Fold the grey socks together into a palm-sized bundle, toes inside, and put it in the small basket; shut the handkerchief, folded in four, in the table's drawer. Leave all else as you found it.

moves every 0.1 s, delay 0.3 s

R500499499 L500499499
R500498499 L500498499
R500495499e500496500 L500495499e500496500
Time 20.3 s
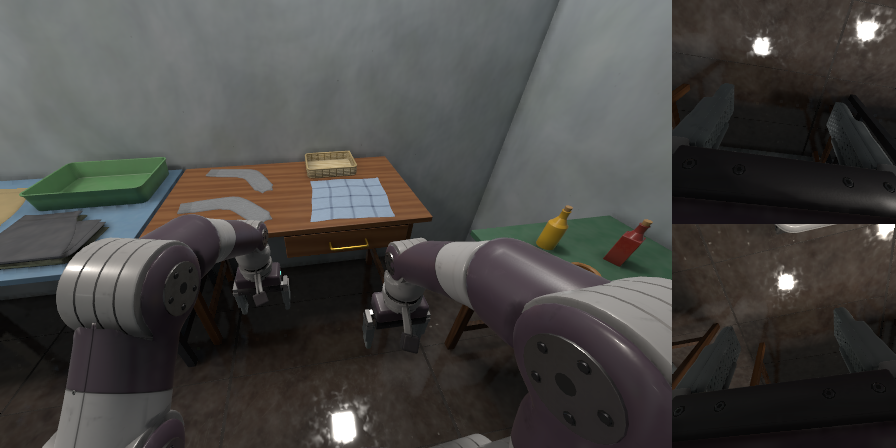C537 R529631325500600500401501488094e540537268 L455642353500600500401500487094e450549293 E492537

R500491499e500491500 L500491499e500491500
R500487499e500486501 L500487499e500487501
R500483499e500483501 L500483499e500483501
R500480499e500480500 L500479499e500480500
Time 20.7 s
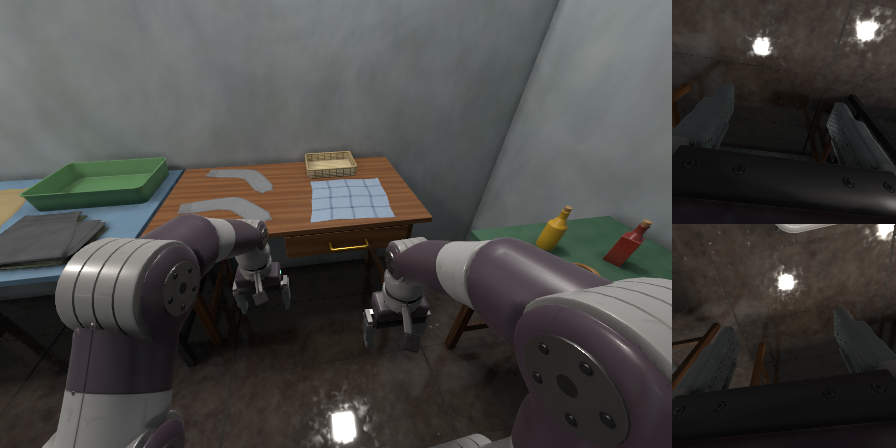C537 R529631325500600500401500488094e540537267 L455641353500600500401500487094e450549293 E492537

R500476499e500479499 L500476499e500479499
R500473499e501479497 L500473499e500478498
R500476499e500479498 L500476499e500479499
R500478499e500480500 L500478499e500479500
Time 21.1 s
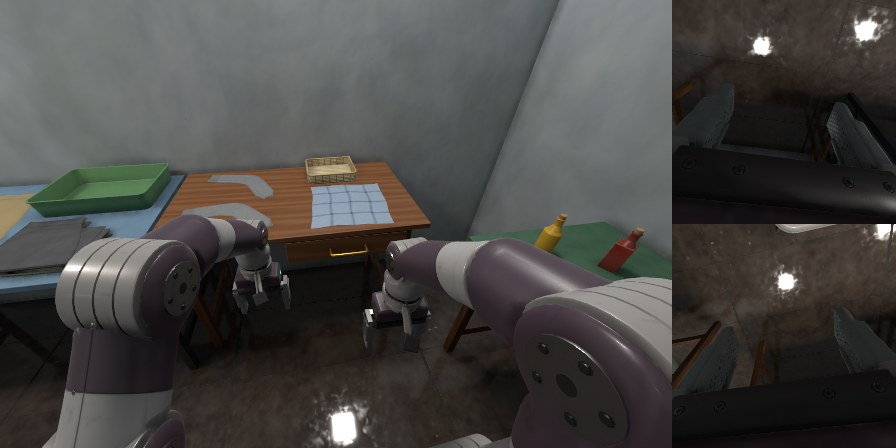C537 R529631325500600500401500488094e540538267 L455641353500600500401500487094e450550293 E492537

R500478500e500480500 L500478500e500479500
R500480499e500480501 L500480499e500480500
R500480499e500480500 L500480499e500480500
R500480499e500480500 L500480499e500480500
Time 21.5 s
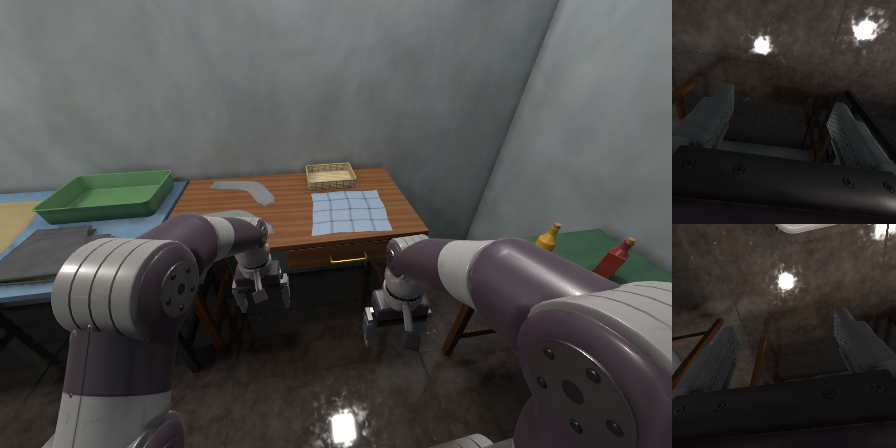C537 R529629325500600500401500488094e540537267 L455640353500600500401500487094e450548292 E492537

R500479499e500480500 L500479499e500480500
R500479499e500480500 L500479499e500480500
R500480499e500480501 L500480499e500480500
R500479499e500480500 L500479499e500480500
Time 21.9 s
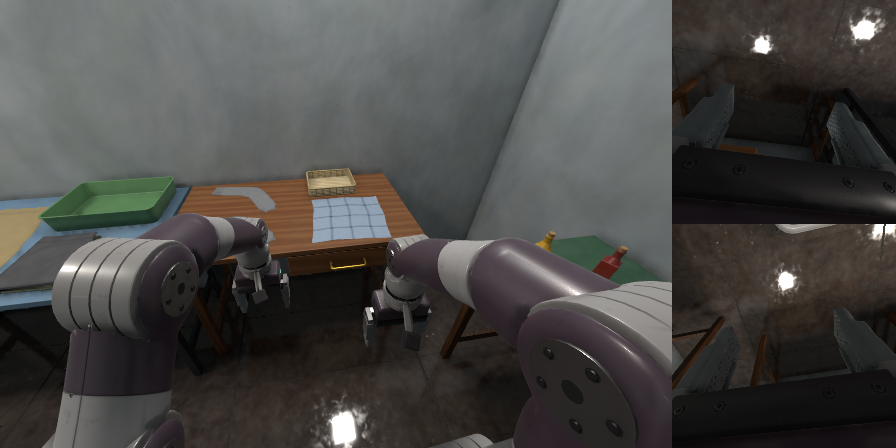C537 R529629325500600500401500488094e540538267 L455640353500600500401500487094e450549292 E492537

R500479499e500480500 L500478500e500480500
R500480499e500480501 L500479499e500480500
R500479499e500480500 L500479499e500480500
R500479499e500480500 L500479499e500480500
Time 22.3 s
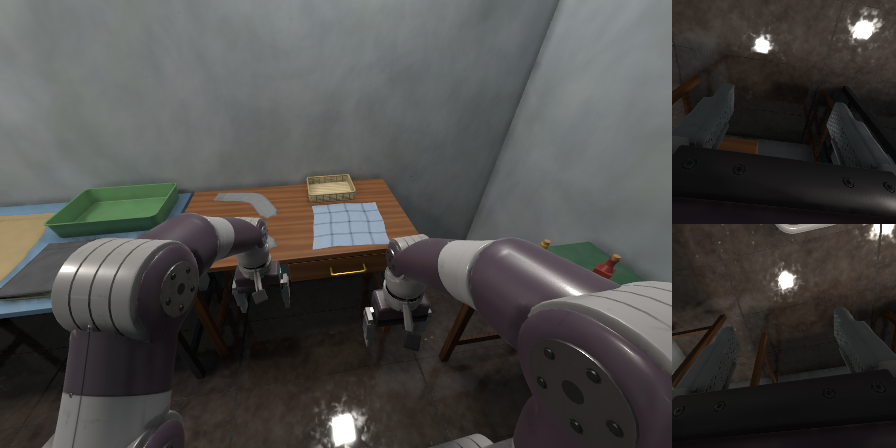C537 R529629325500600500401500488094e540538266 L455640353500600500401500487094e450549292 E492537

R499480499e500480501 L500481499e500480501
R499480499e500480501 L500480499e500480500
R500479499e500480500 L500479499e500480500
R500479499e500480500 L500478499e500480500
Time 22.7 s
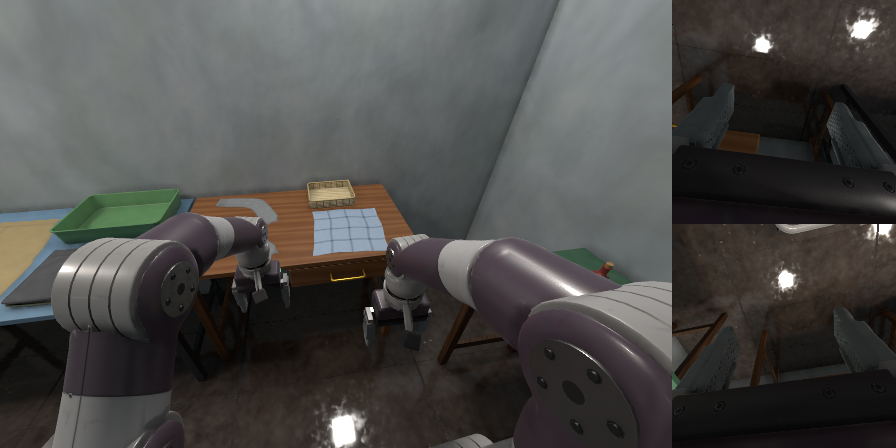C537 R529629325500600500401500488094e540538266 L455640353500600500401500487094e450549292 E492537

R500479499e500480500 L500479499e500480500
R500480499e500480500 L500480499e500480500
R500480499e500480500 L500480499e500480500
R500480499e500480500 L500480499e500480500
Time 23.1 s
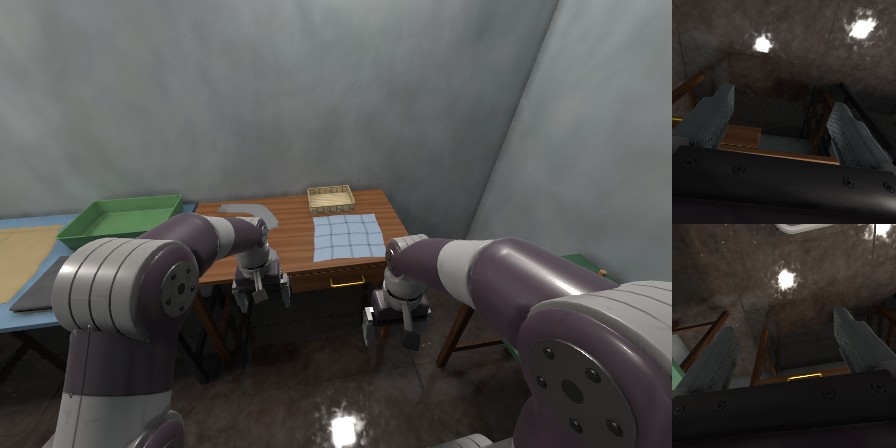C537 R529629325500600500401500488094e540538267 L455640353500600500401500487094e450549292 E492537

R500480499e500480500 L500480499e500480500
R500480499e500480500 L500480499e500480500
R500480499e500480500 L500480499e500480500
R500482499e500480501 L500482499e500481501
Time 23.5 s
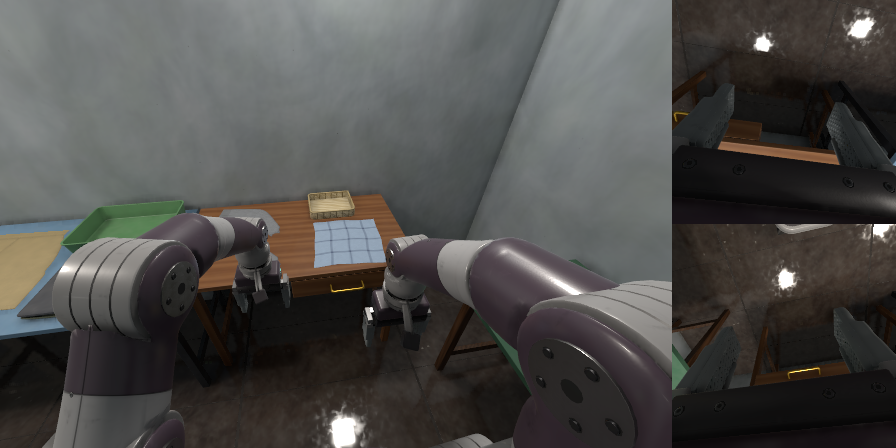C537 R529630325500600500401500488094e540538267 L455640353500600500401500487094e450549292 E492537

R500486499e499481503 L500486499e500483502
R500491499e500487502 L500490499e500488501
R500495499e500495500
hold
